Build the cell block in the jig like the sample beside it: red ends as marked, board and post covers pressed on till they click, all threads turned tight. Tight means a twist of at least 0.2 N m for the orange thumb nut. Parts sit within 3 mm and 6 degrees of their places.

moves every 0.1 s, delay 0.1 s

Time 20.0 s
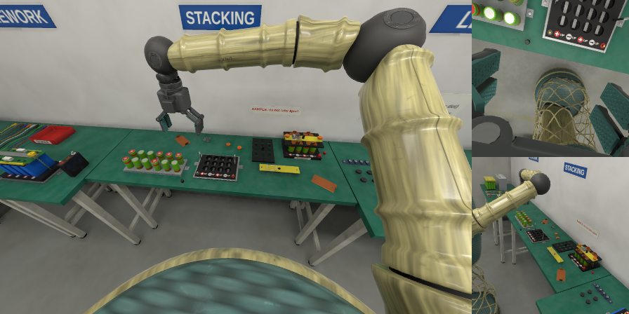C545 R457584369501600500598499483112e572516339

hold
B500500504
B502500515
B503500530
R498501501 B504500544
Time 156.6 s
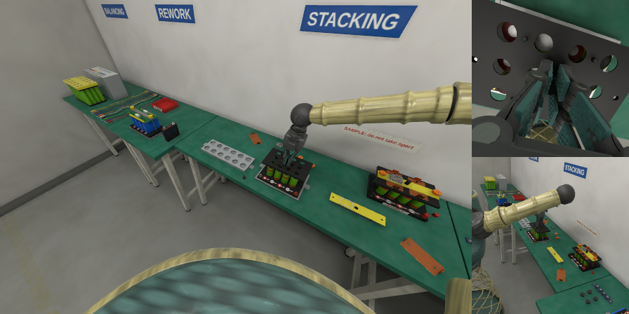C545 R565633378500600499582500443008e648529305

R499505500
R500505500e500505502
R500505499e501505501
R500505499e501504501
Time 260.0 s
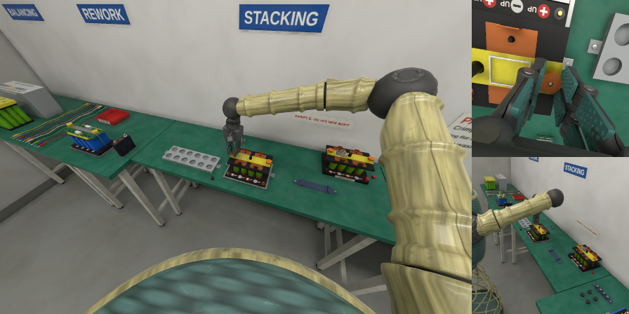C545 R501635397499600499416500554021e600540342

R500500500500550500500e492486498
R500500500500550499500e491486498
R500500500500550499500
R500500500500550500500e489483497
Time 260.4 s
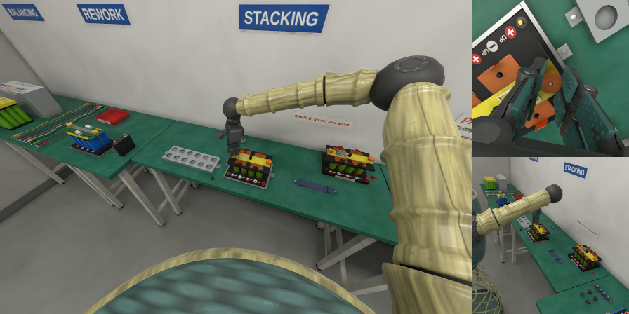C545 R501635397499600500476500597021e597534341

R500500500500550500500
R500500500499550500500e488483497
R499500500499549500500e488484497
R499500500499549500500e486483496
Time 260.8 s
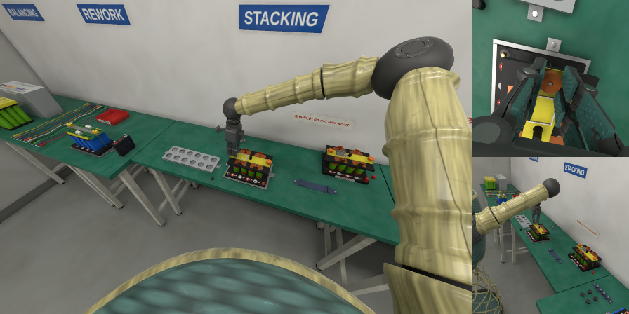C545 R501636397499600500550500587021e593526339

R499500500499550500500e485482495
R500500500499550500500e484482495
R500500500500550500500e483482495
R499500500500550499500
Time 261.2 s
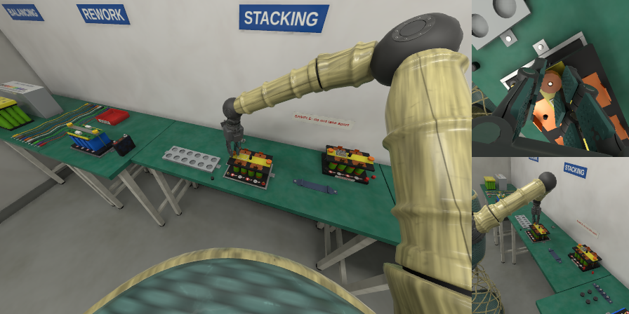C545 R501635397499600500596501529021e586518337

R499500500500550500500e477481494
R499500500500550500500
R499500500499550500500e476481492
R499500500499548500500e476483492
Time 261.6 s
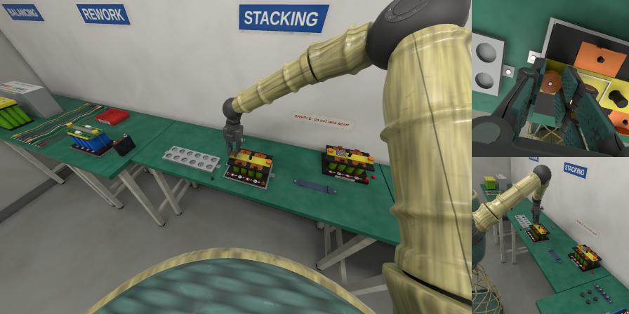C545 R501635398499600500589501455021e577509334

R499500500500536499500
R499500499500524499500e486491496
R499500500500519499500
R499500500500517500500
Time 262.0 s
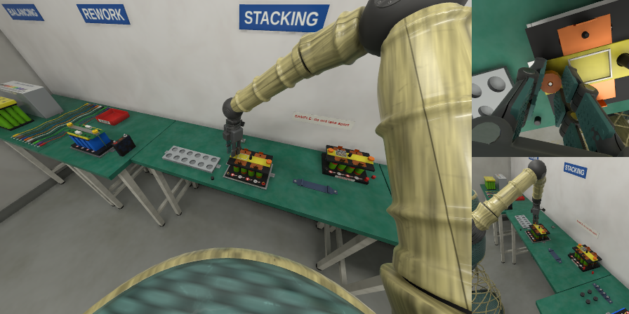C545 R501635397500600500558500418021e569503331

R499500500500517500500
R499500499500518500500
R499500499500518500500
R500500500500494500500
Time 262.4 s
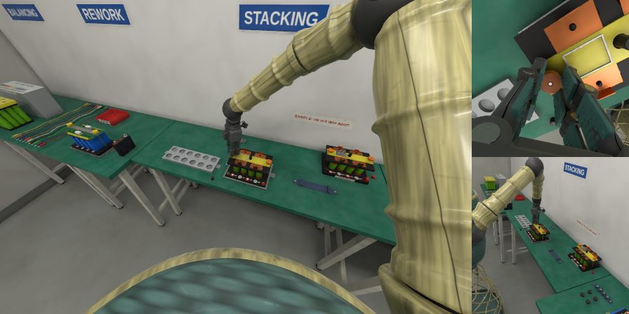C545 R501635397500600500535500406021e564500330

hold
hold
hold
hold
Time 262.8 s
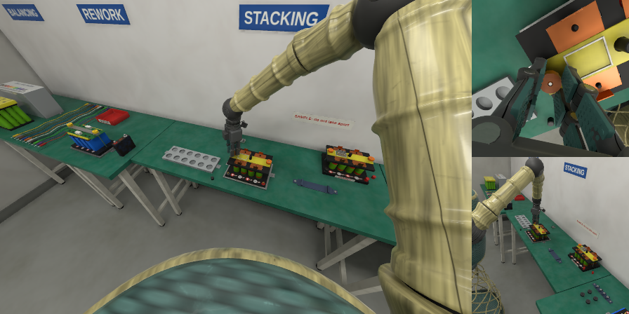C545 R501635397499600500542500409021e564501330

R500500500500499500518
hold
hold
hold
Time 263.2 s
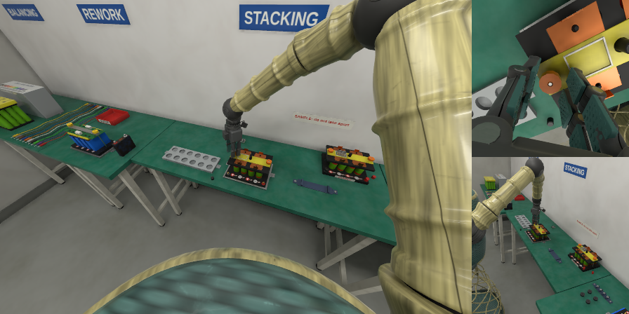C545 R501636398499600500543500410040e564501330

R499496500e504500500
R499490500
R501484505500502500500
R504480513500506500500
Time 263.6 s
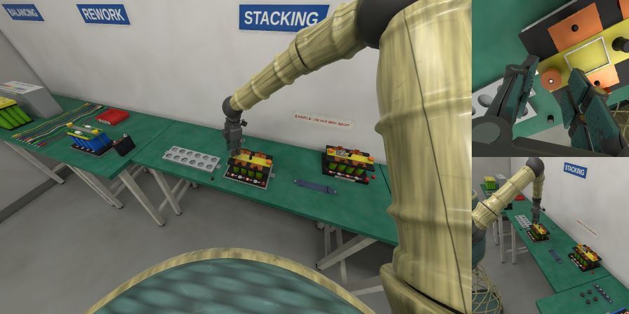C545 R501634398499600500543500410039e565500329

R506484523500510500500
R507497532500514500500e496512509
R508508537500516500504e493520514
R509512539500517500500e491522515
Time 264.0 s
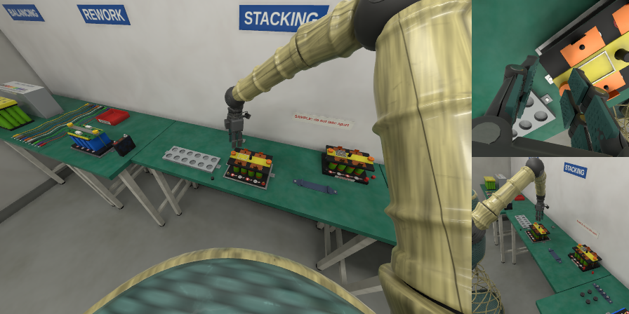C545 R504628409499600500526500404039e565501330

R510511538500517500500e490523515
R509510538501517500500e490524515
R509512539501517499500e489526515
R509512539501517499500e489528515
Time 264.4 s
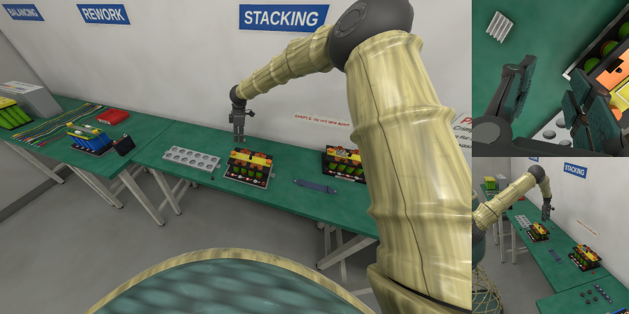C545 R508633424499600499504499400043e561512337

R509512538501517500500
R509513538501517500500
R508518534501515500500
R505525525501511500500
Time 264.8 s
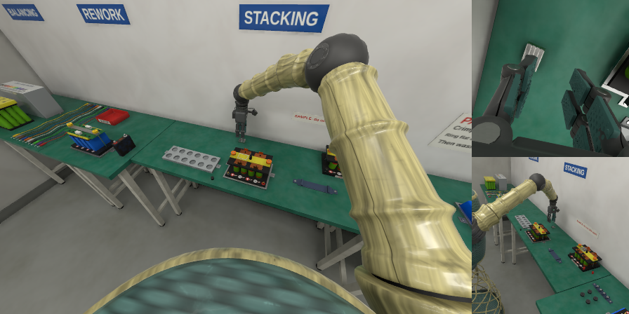C545 R513639443500600499475499403043e556525344

R504525515501507500500
R501519506
R500511501
hold
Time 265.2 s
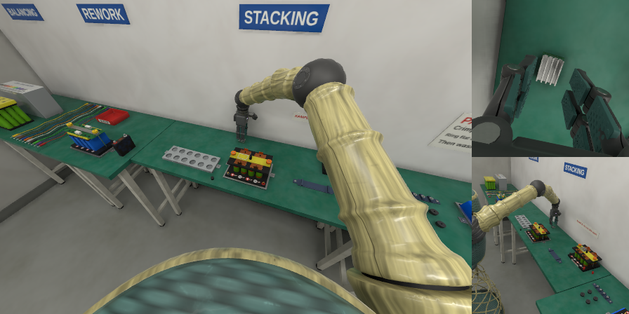C545 R514648449500600500467500406043e553537348

hold
hold
R502507501500501499500
R503514502e502512504
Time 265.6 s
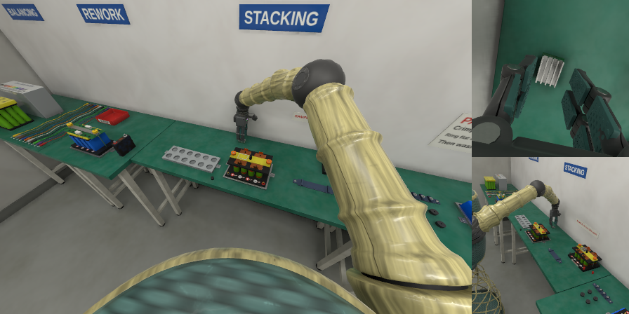C545 R514649449500600500467500406043e553537348

R501516501
R501512500
R500507499
hold
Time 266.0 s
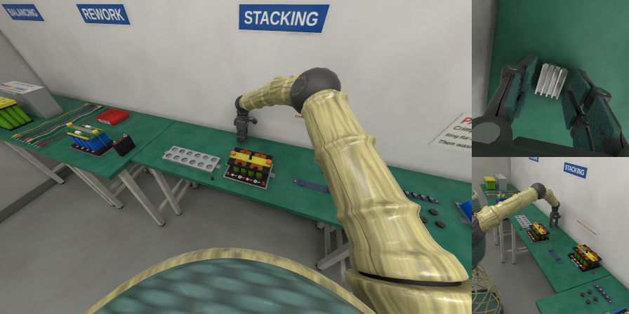C545 R515656449501600500466500406043e553542350

hold
R500499500500500500460
R500500500500500500460
R500500500500500500462
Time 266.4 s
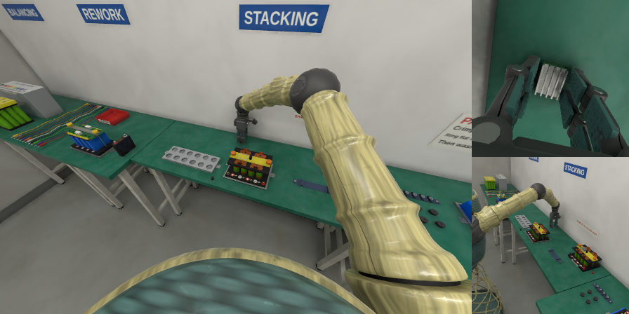C545 R515656449501600500466500406029e553542350

hold
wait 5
R500493500
R500485498
R499472492
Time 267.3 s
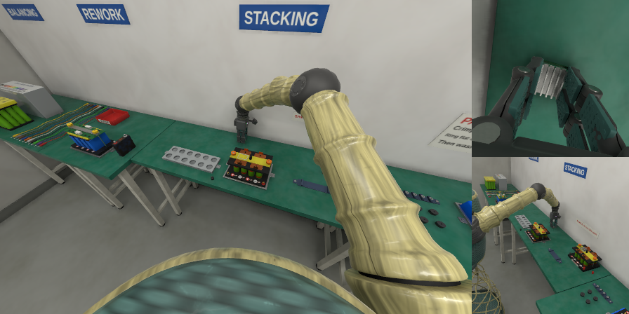C545 R515656449501600500466500406029e553542349

R499464483
R499466471e511456484
R499475459
R499480455
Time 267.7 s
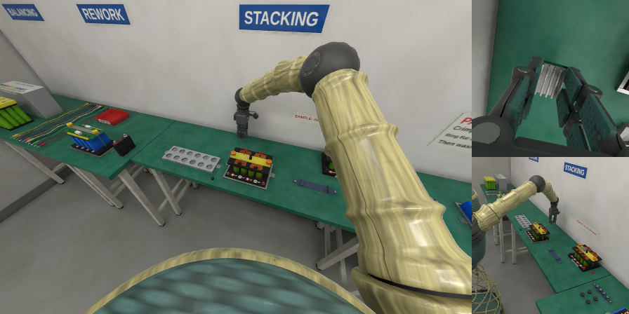C545 R515642442501600501466501406029e556526344

R499480454
R498481453e508460476
R499481453e508462476
R499482453e506464474
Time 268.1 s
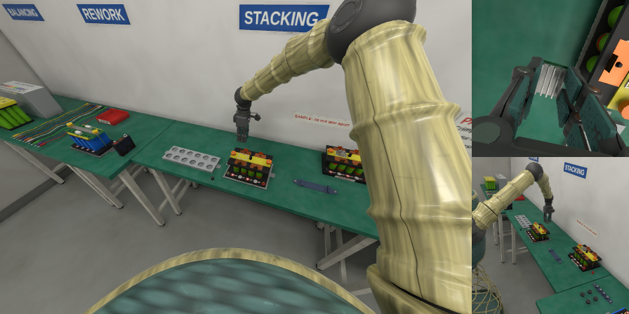C545 R514633422501600501466501406029e559506334

R498482453499501500500e505466474
R498486456
R500491461
R500505471
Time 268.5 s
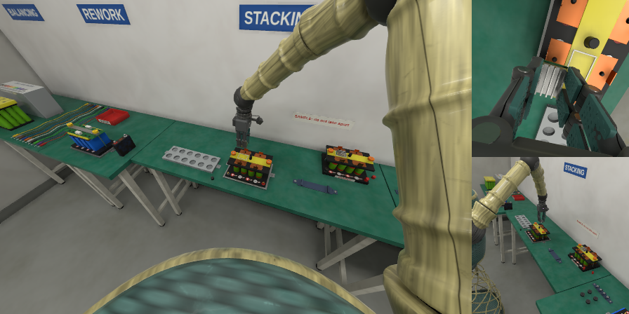C545 R513626402500600501465501406029e560491322

R499517483
R499520493
R500515498e501508507
R500506500e503505505
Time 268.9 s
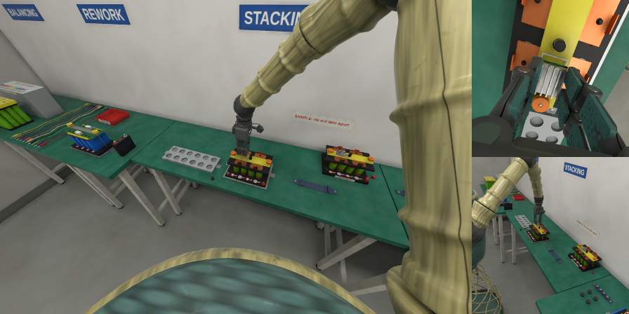C545 R513631393500600500465500406029e558488320

R500501500e501501501
hold
hold
R501504501
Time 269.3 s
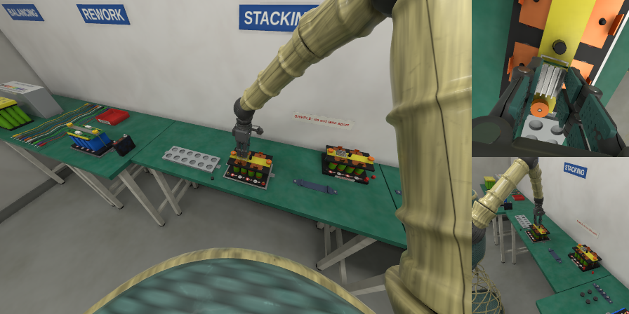C545 R513632393500600500465500406029e559490321

R501509501500501501500
R500511500
R500511500
R500512499
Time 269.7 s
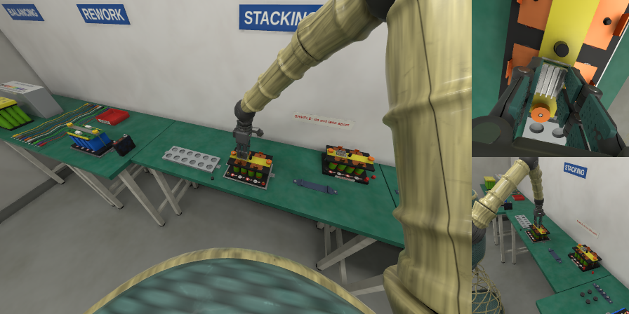C545 R513635393500600500464500407029e559491322

R500515500
R500515500
hold
R500511500
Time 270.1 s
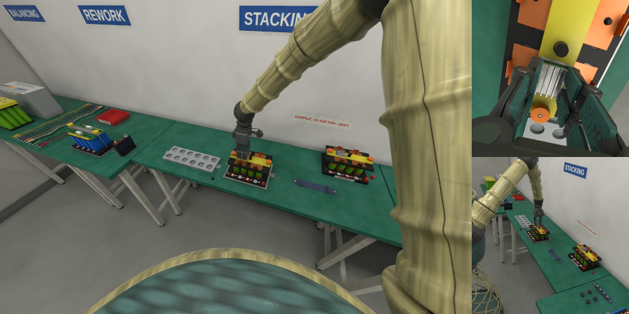C545 R513635394500600502464502407029e557491323

R500507500
R500504500
R500501500
hold
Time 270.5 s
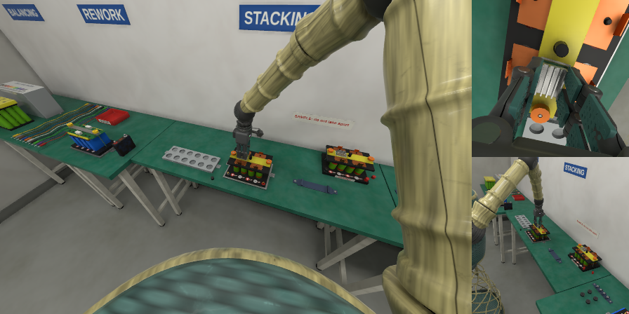C545 R513635393500600501464501407029e558491322

hold
R500501500500500500510
R500501500500500500509
hold
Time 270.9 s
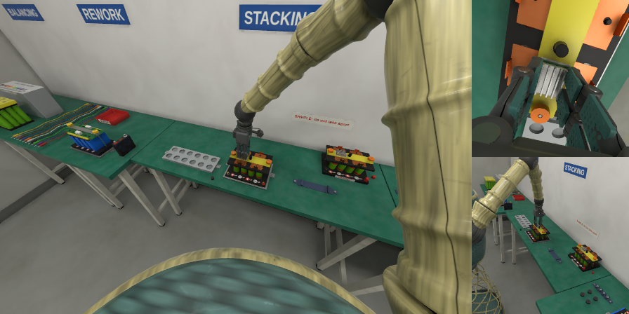C545 R513635393499600500464500407034e558491322

hold
R499497500
R499493500
R500491500500500499500
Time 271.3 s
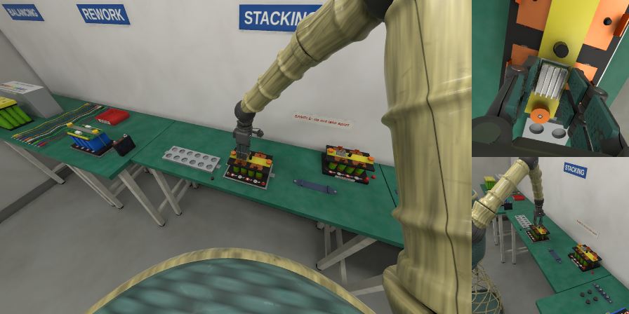C545 R513635393499600500464500407038e558491322

R500492499e503497497
R499494500e504499499
Re501499500
hold
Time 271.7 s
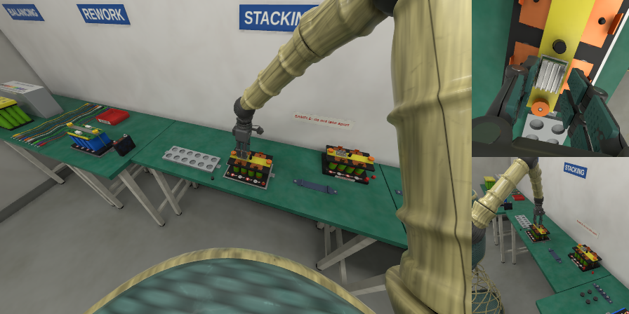C545 R513632393500600500464500407038e559489321

R500500499
R500500499500500500462
hold
R500500500
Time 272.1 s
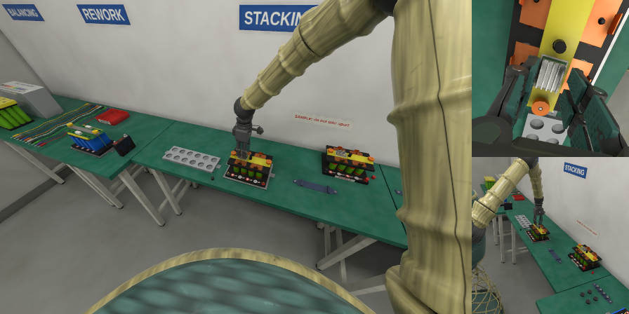C545 R513632393500600500464500407032e559489321

hold
hold
hold
R500501500
R500504500
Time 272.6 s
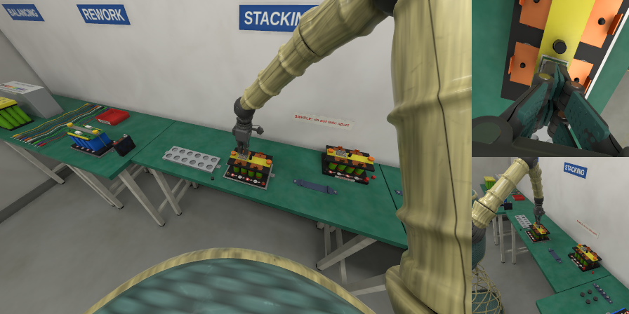C545 R513632393500600500464500407000e559489321

R500507500
R500509500
R500510500
R499511500
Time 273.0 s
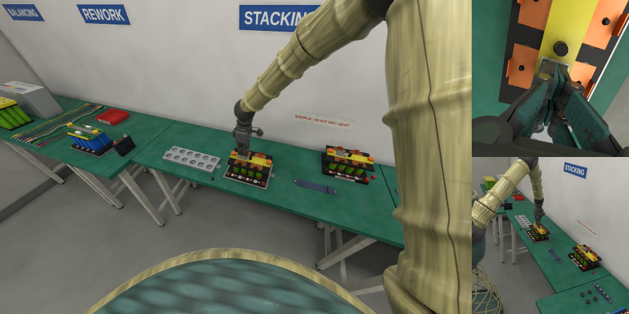C545 R513634393500600500464500407000e558491322

R499515499
R500518500
R500519500
hold
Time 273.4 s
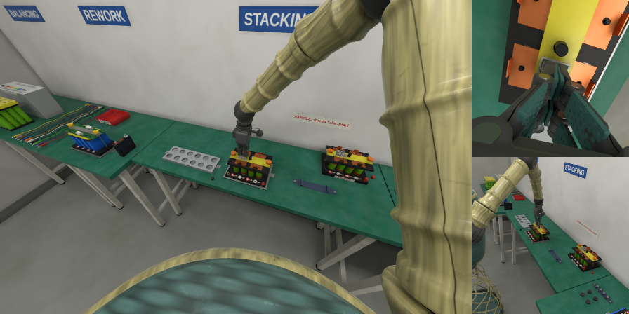C545 R513635394500600501464501407000e558491323

R500516500
R500510500
R500505499
R500500499e504501500
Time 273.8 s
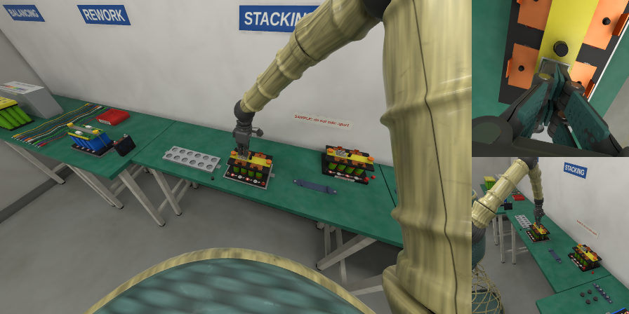C545 R513635394500600500464500407000e558491323

R500498500e504500500
hold
R499498500
hold
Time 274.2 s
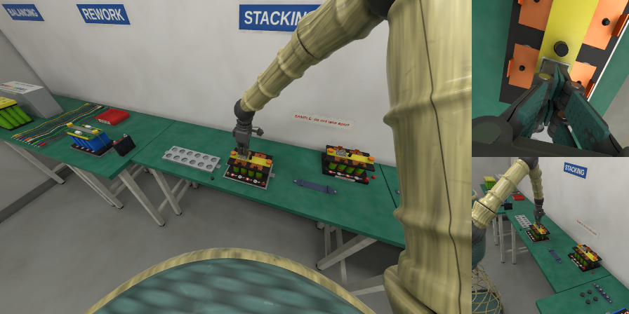C545 R513634393500600500464500407000e559491322

hold
R499492499500499500500
R496485497500497500500
R488485492500491500500
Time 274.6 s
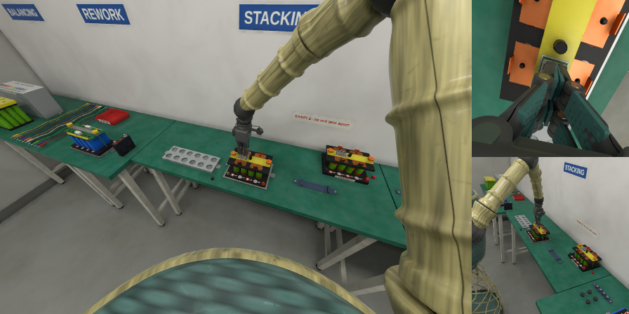C545 R513632393500600500465500406000e559490321

R480490489500485500500
R475498487499483500500e498501501
R475505486499482500532e496505504
R475508486500482500500e494506505
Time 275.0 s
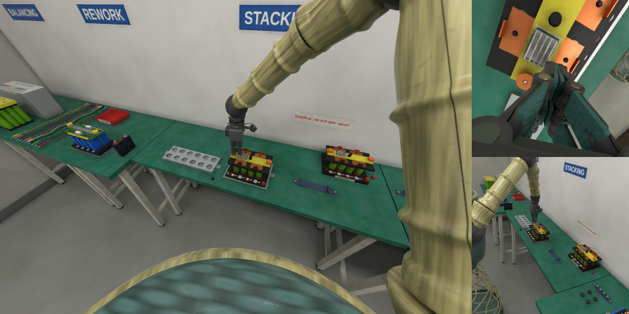C545 R504628388500600500487500401000e558488319

R474507486500482500500e493505505
R474506485500482500500e493505505
R474507486500482500500
R475507486500482500500
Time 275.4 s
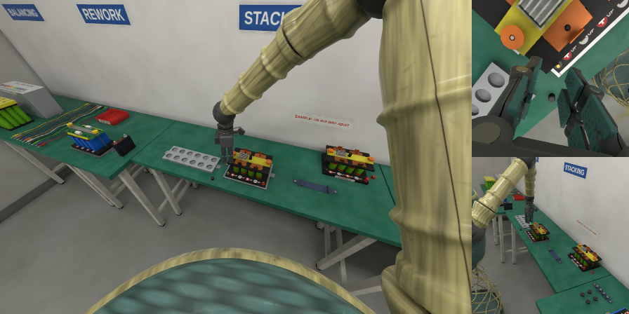C545 R493632382501600500515500401032e555490321

R475507486500482500500
R474507485500482501500
R475508486499482501500e494510507
R475510486499482500500e493511509
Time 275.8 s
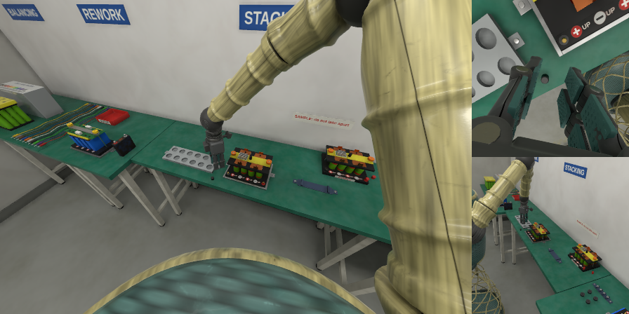C545 R481635376500600500541500409032e550493323

R476514487500483500500e489512509
R480522489500487500500e486515510
R486529492500491500500e486518511
R494525496500495501500
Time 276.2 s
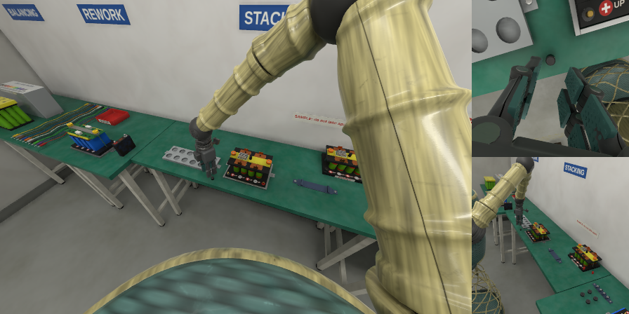C545 R472643371501600500561499421032e545498328

R499516499
R501507500
R500502500
hold
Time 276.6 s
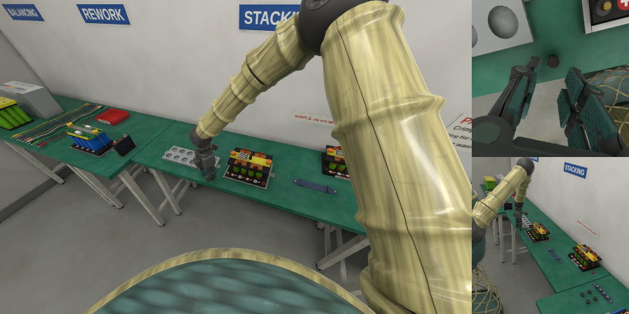C545 R471649370500600500563500423032e542503330

hold
R500508500
R500516501
R500518501
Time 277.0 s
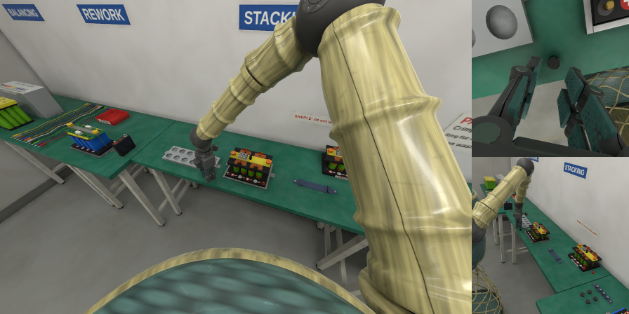C545 R471651370500600500563500422032e541503331

R500514501
R501507500501500500500
hold
hold
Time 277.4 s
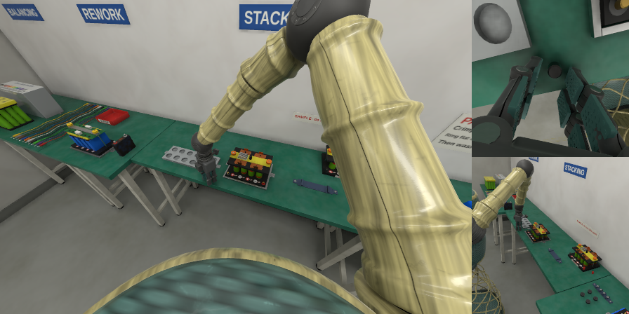C545 R471656371500600500563500423032e538507332

R499500500500500499468
hold
R500501500500500500500
hold
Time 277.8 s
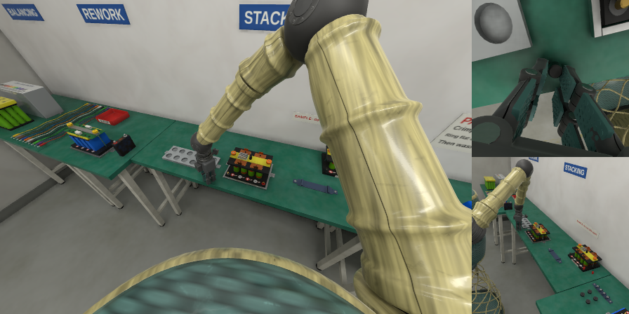C545 R471656371501600500563500423015e538506332

hold
R500500499
hold
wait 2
R501493500500499500500e508499501
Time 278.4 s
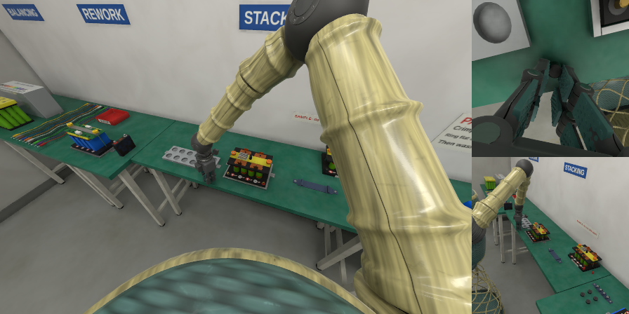C545 R471656371500600500563500423014e538506332

R504486501500497500500e514495499
R512481502500492500500
R519480502500487500500
R523482502499484500500
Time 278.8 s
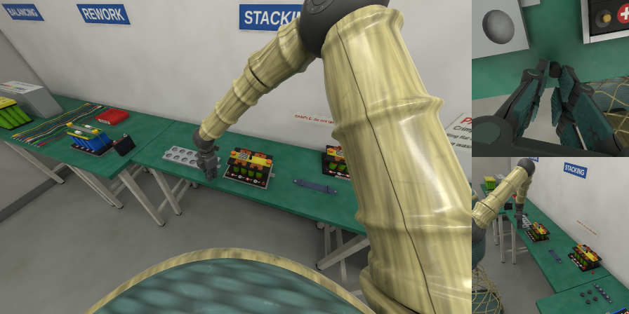C545 R473651371500600501568500427014e543504331

R524485502499484500500
R524486503500484500500e536498500
R524486503500483500500
R523489502499484499500
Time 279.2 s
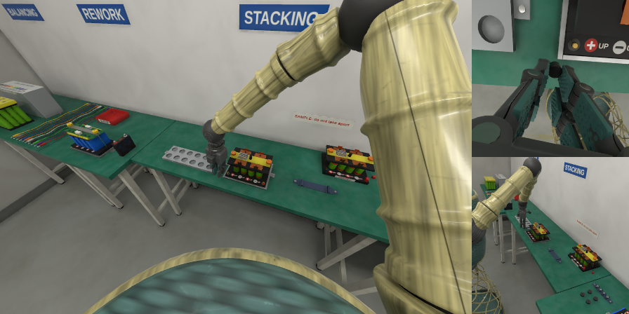C545 R485643372500600501585501448014e558501330

R520494502499486499500
R512501501500491500500
R506506501500496500500
R502505500
